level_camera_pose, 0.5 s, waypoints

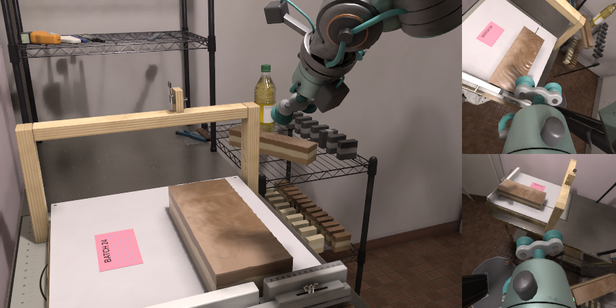R 285 153 1088, -67 59 -45, -71 -33 62, 40. L 92 172 624, -22 76 62, 82 -20 53, 40. Camera 537, 0 36 93, 100 0 0
R571538522433559455429467562040 L523543406478576562582480553040

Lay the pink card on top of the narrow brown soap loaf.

L520545407479579557586487550040
